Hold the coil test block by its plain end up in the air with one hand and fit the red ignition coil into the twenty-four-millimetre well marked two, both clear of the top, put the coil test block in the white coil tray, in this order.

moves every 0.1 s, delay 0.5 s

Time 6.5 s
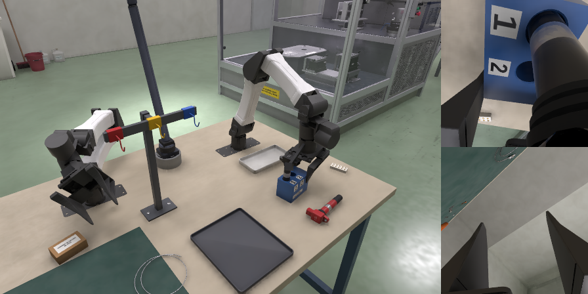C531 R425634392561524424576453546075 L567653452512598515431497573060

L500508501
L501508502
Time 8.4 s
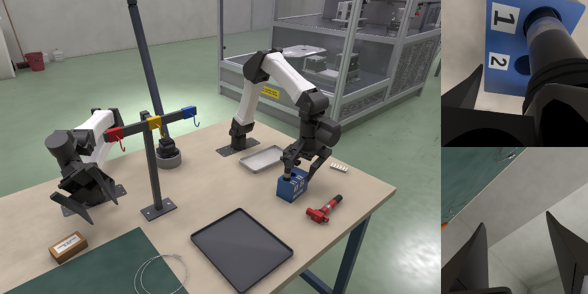C531 R425634392561524424576453546075 L567647451511598515431497573075

L510536474493502511500
L503535485497501508500
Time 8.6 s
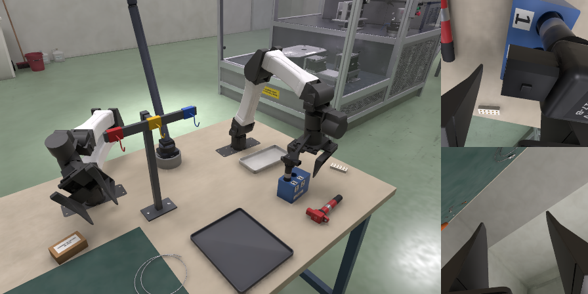C531 R424634392561524424576453546075 L571642442509600505432502574075

L501523493
L502511497499500502500
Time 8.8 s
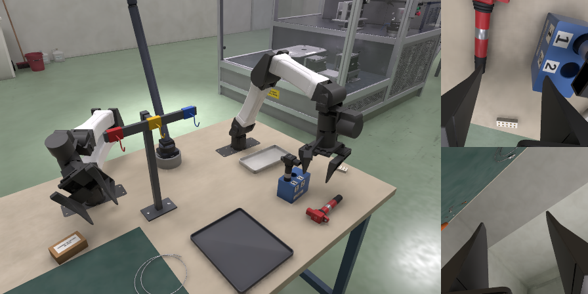C531 R425634393561524424576453546075 L578643431503600492433508573075

hold
hold
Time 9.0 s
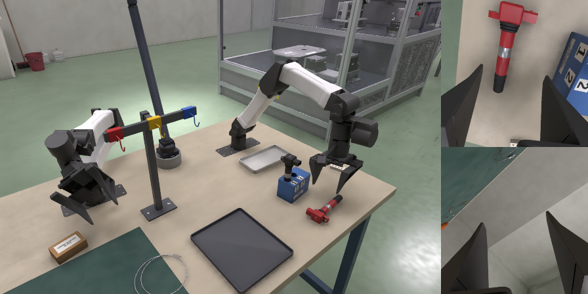C531 R425634393561524424576453546075 L581649425494599485433507574075

L501515498499500502463
L500524496498499502500
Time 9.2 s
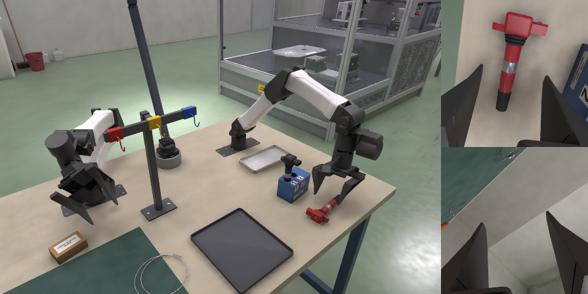C531 R425634393561524424576453546075 L581655423490598485433505575075

L497527495
L495523496
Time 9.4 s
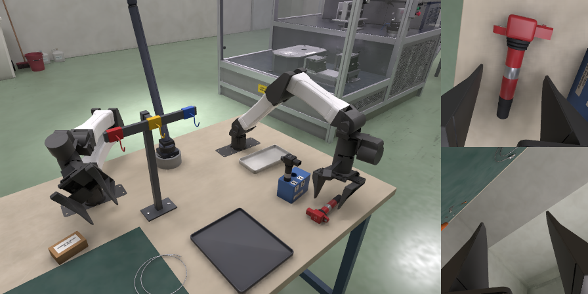C531 R425634392561524424576453546075 L581655422490598484433505574075

L496516497500500501500
hold
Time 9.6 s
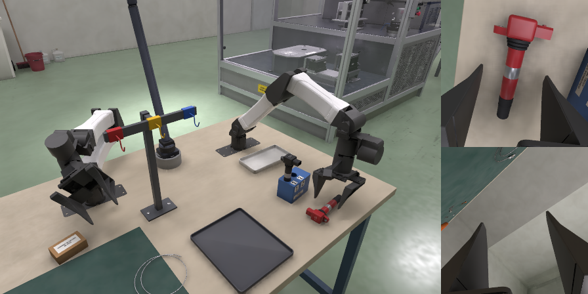C531 R425634392561524424576453546075 L581656422490598484433505574075

hold
hold
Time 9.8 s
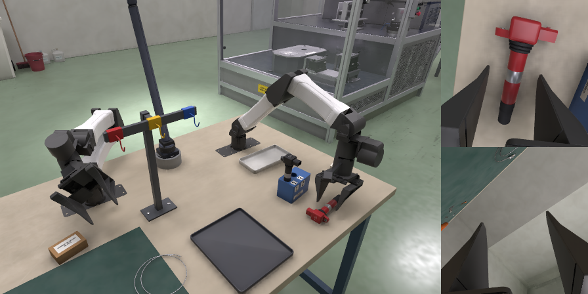C531 R425634392561524424576453546075 L581660421489598482433506574039

L496507499501501502462
hold
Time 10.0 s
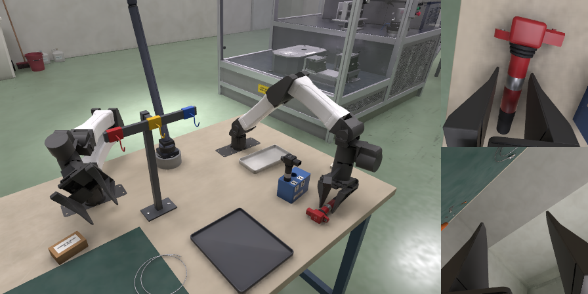C531 R425634393561524424576453546075 L581663420489598481433507574038

hold
L497506498500500501500
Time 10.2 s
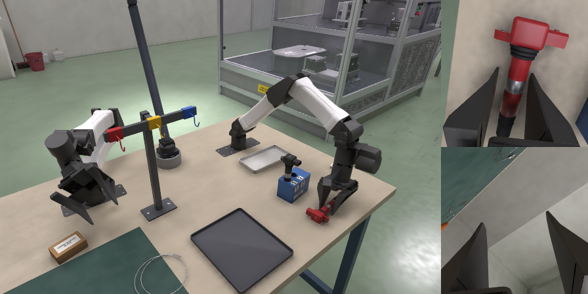C531 R425634393561524424576453546075 L581663420490598481433507574038

hold
hold
L497505498
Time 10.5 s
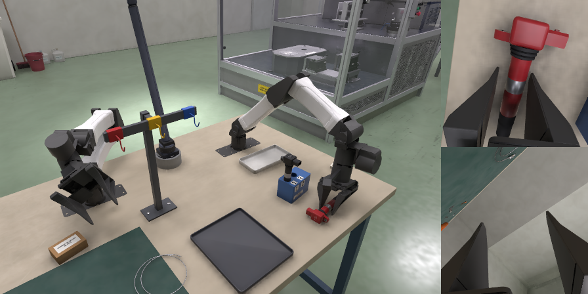C531 R425634392561524424576453546075 L581663420489598481433507574025

L497504497499501501500
L498491495498501500500
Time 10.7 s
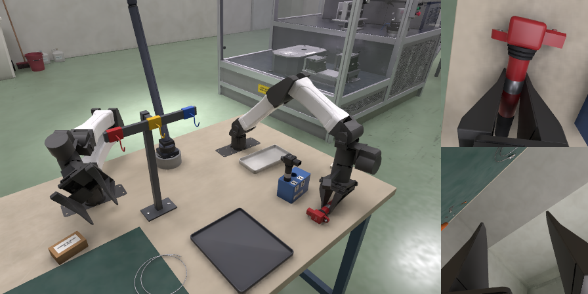C531 R425634392561524424576453546075 L581663420489598481433506574022

L499469492496501499500
L496451489495504497500
L489442486494511494500
L477443484493519491500
L465451482491527489500
L456462483492532489500
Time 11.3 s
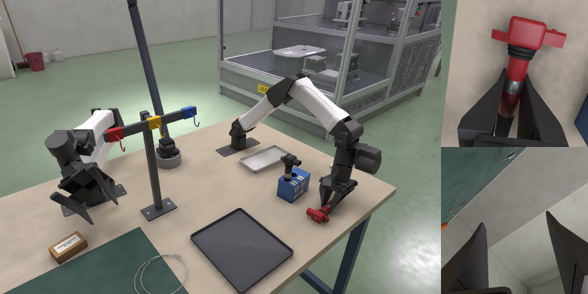C531 R425634392561524424576453546075 L580661420488598482433506574022

L451472486494534490500
L451480492496533492500
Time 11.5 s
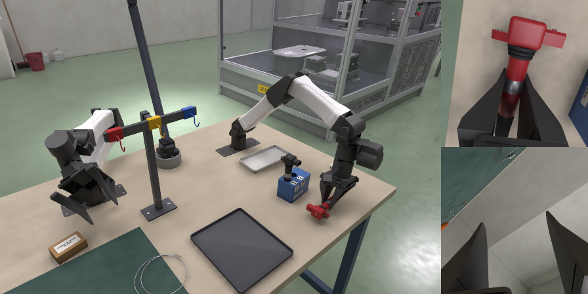C531 R425634392561524424576453546075 L579654419489598483437507577022

L450485498497534493500
L450488506499534495500
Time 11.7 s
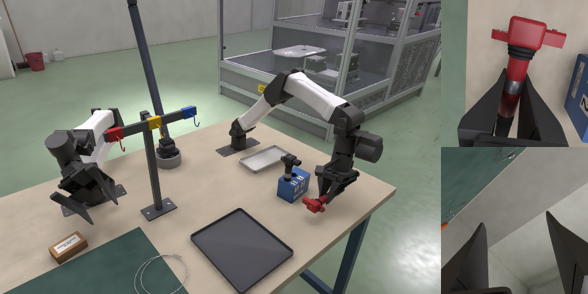C531 R425634393561524424576453546075 L573648416492598481451512586022

L450492513501534497500
L452496519502534499500
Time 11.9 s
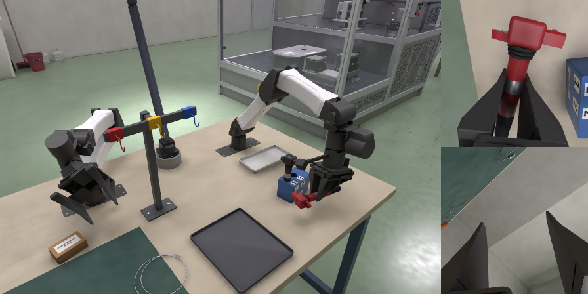C531 R425634392561524424576453546075 L563644414493598481473517595022

L451499525504534502500
L452501530506534504500
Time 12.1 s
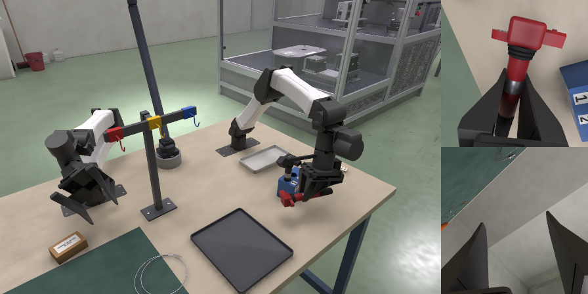C531 R424634392561524424576453546075 L554644413493598482496518598022

L455502533506533505500
L460502534506531505500
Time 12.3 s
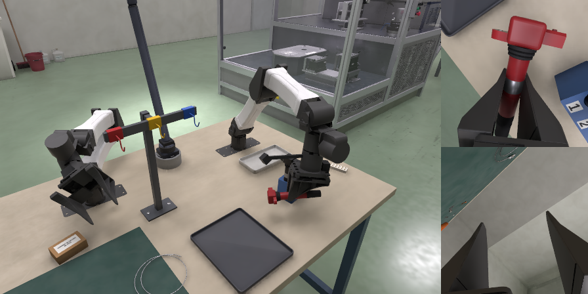C531 R425634393561524424576453546075 L545644416492599486519516597022

L464502534506529506500
L470505530505525506500
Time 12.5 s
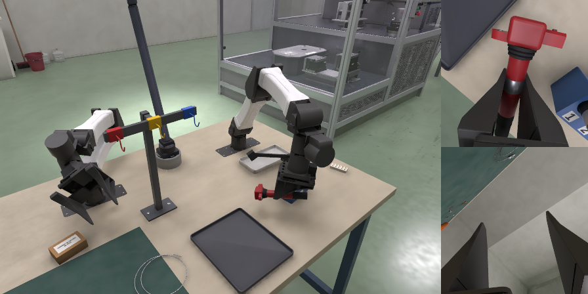C531 R425634393561524424576453546075 L536646420488599492540512591022

L477512523504520505500
L485517515503514504500
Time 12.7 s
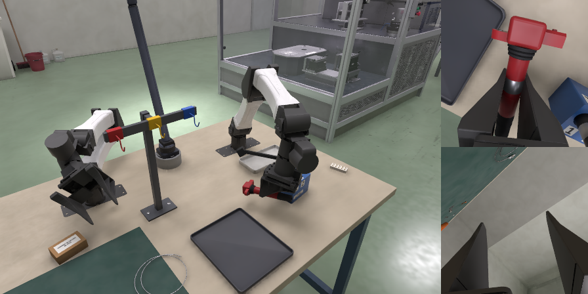C531 R425634393561524424576453546075 L528648426485599500559509580022

L491520508
L495521505
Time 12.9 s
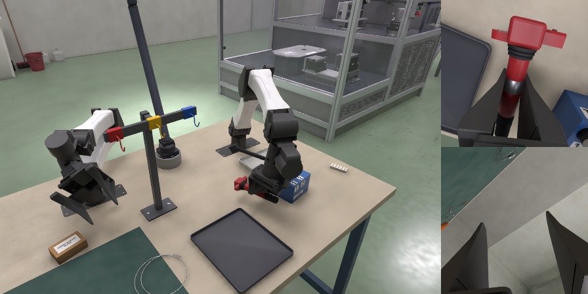C531 R425634392561524424576453546075 L521650433483598509574507567022

L496519504
L496514504
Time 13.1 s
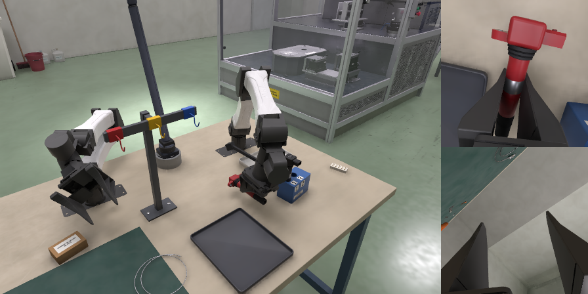C531 R425634392561524424576453546075 L517653437482597515582507556022

L496511504
L497509503502501501500
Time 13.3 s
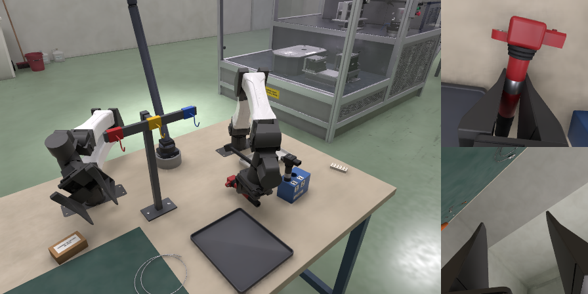C531 R425634393561524424576453546075 L516657438482597515585507551022

L499511502
L499512502
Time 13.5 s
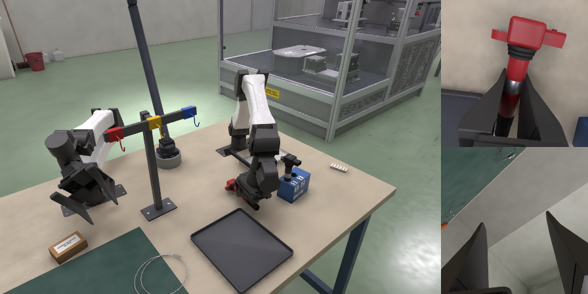C531 R425634392561524424576453546075 L516660439482597515585507551022

hold
hold
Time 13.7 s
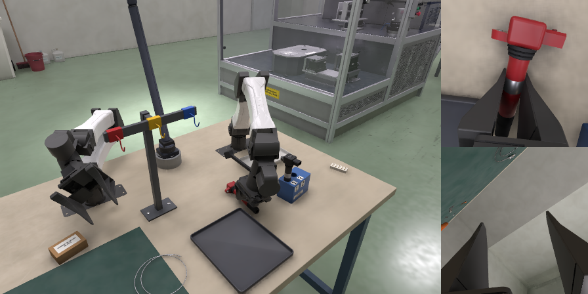C531 R425634392561524424576453546075 L516662438482597515585508551022

R494494495503504503500 L499511502502501500540
R488487489506507506500 L499512502502501500540
R483478483508509510500 L500512503502501500539
R481473477508509514500 L507510507
R482468470507506519500 L516495507504501494500
R487466464505501522500 L522476500501499495500
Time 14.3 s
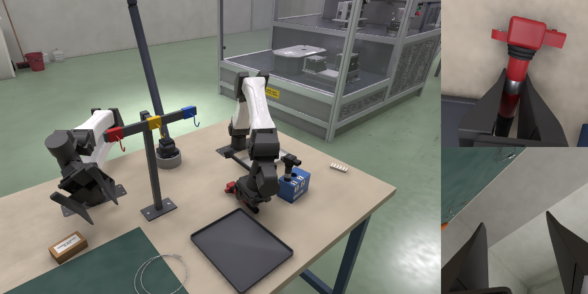C531 R424634392560524424576453545075 L516662439482597515585508551026

R498463458502493526500 L529463480491492499500
R510462456499486529500 L536458462480486502500
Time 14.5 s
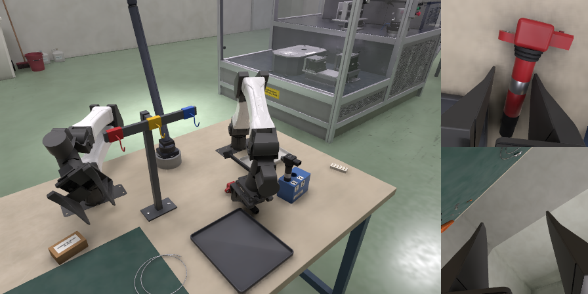C531 R422631390555531422581455539075 L514661437479597513585512552063

R527463458495480530500 L542452456474483504500
R540465461492475529500 L546446457471483505500
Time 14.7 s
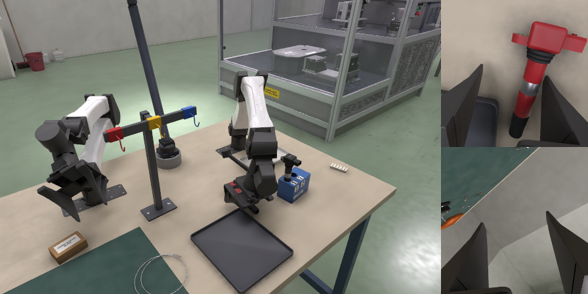C531 R418625384546540420587462531075 L513661436477597511584514552075

R552465470489472526500 L550442464471483505500
R558466479487471522500 L553444474474482505500
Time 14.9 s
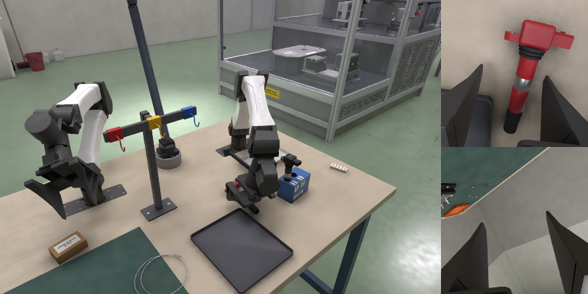C531 R415618377538548421592475530075 L516656436478597512583512554075

R565466488486470519500 L559449489480478507500
R567468496485471517500 L561459504487474511500
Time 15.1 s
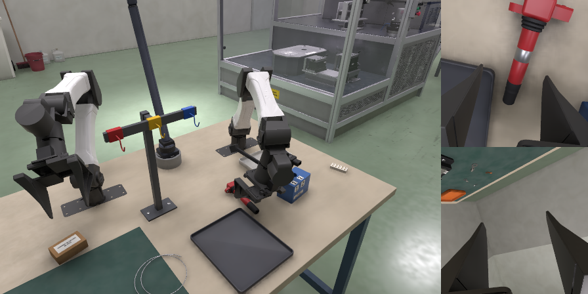C531 R418611368536554424592494539075 L524650428475597497577522560075

R567470505484472515500 L557479523497471518500
R566472513484473513500 L547498537506469524500
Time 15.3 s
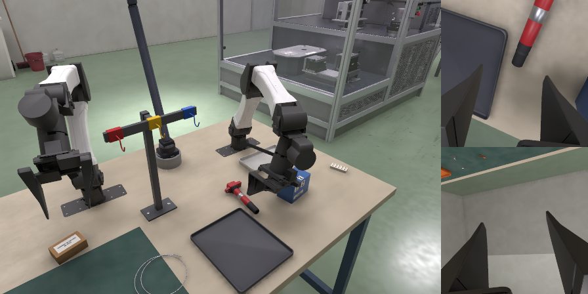C531 R427604360539556427583513554075 L533641420473593476569536563075

R566474519485474511500 L534514544513470528500
R567475524484474511500 L525524545516471530500
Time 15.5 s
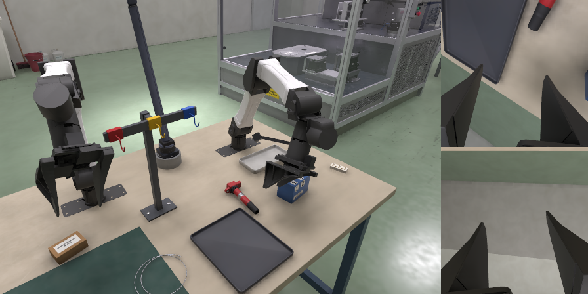C531 R439597356545555430568530567075 L543631416474587459560548565075

R564480529484475511500 L517527543517472531500
R563484535484475511500 L511527543517473532500
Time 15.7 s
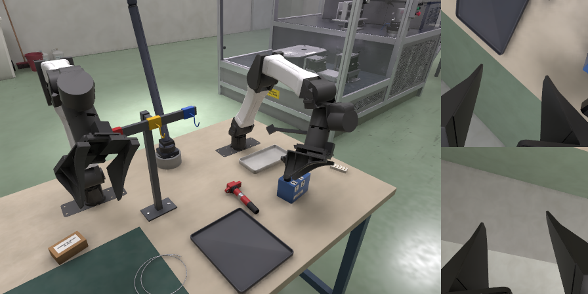C531 R452590356553553434550544575075 L555626418475583450542556571075

R561489540484476510500 L506524541517474532500
R560493544484476510500 L504520538516474531500
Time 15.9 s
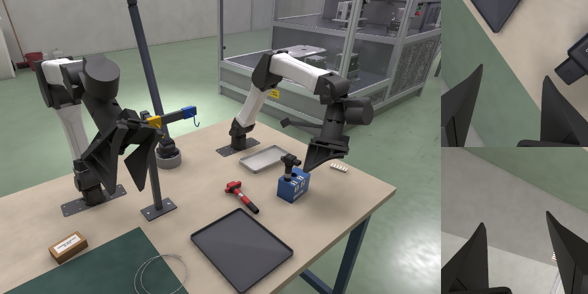C531 R465585359560550438532555577075 L564627425472581449517557581075

R556498548484477511500 L502516532513477527500
R552501552484478511500 L501514527511480524500
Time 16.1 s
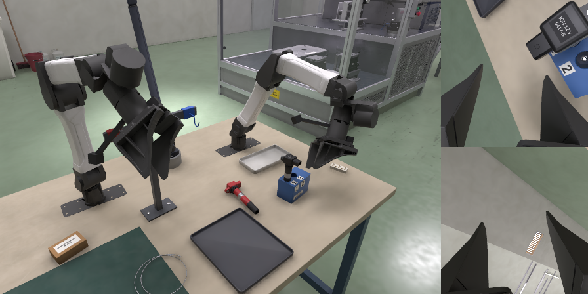C531 R478580363567548444515565574075 L569631434467581451491549587075

R548507556484478512500 L499515517508484518500
R544513558485479512500 L496516508505489513500
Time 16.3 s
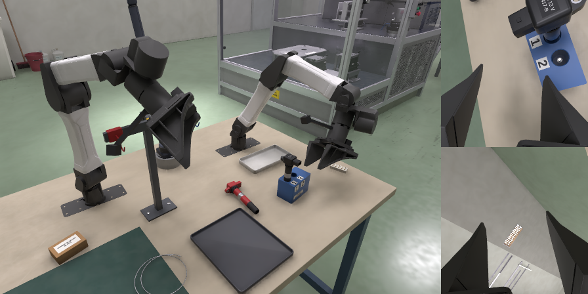C531 R490577370573547451498573568075 L572636442459579454467535588075

R538521558485481513500 L497512503502494507500
R533529559485481514500
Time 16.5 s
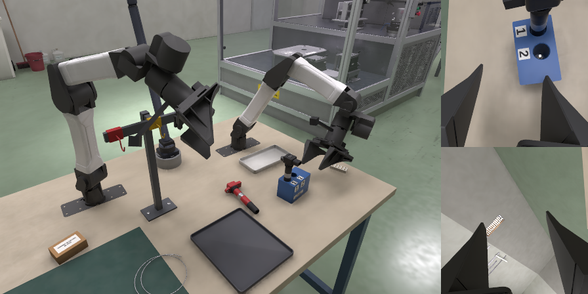C531 R501576379577547458483579558075 L572639449453575454447517583075

R526540558485482517500
R519548556485483519500
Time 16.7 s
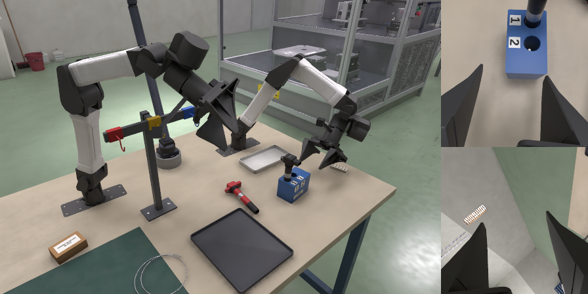C531 R511576389580549464470583546075 L573641453449572453436504577075

R511555552485485521500
R504561548485487522500
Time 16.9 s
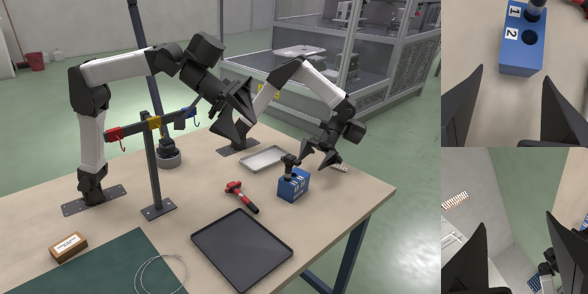C531 R519579400581551471458585533075 L572644455447570452431498573075

R495567540484488523500
R488572535484489524500
